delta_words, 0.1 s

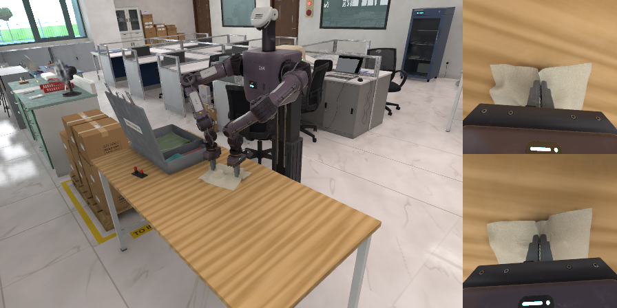R -151 843 1529, 0 100 0, 60 0 80, 2. L -13 839 1433, 0 100 1, -60 0 -80, 2. Base. Camera 1674, -2 44 90, 100 5 0

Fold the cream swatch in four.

R up 24 tipaway 0 close 2 L up 26 cw 1 close 1 B500500500
